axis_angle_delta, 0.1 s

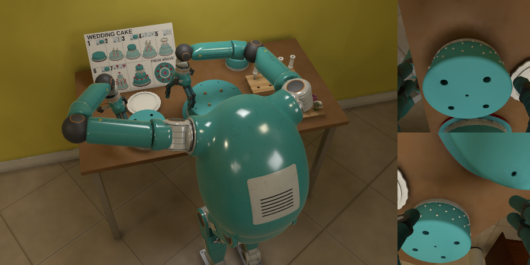R 442 107 856, -14 18 -97, -82 -58 1, 108, tips 0 -63 146, 12 62 147, -12 62 147. L 416 353 849, -3 -22 -97, 99 -12 0, 122, tips 0 70 145, 12 -69 147, -12 -69 147. Base. Camera -763 486 2104, 61 -24 -76, -37 -93 0

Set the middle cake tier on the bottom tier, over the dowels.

right position: -0.3 3.0 -0.9; rotation: 0.17 0.10 -0.98 9.2; gripper: 10.8; thumb: 0.0 0.0 0.0; index: 0.0 0.0 0.0; middle: 0.0 0.0 0.0
left position: -0.3 0.6 -0.9; rotation: -0.30 -0.01 0.95 4.2; gripper: 12.1; thumb: 0.0 0.0 0.0; index: 0.0 0.0 0.0; middle: 0.0 0.0 0.0
base: 0.0 0.0 0.0
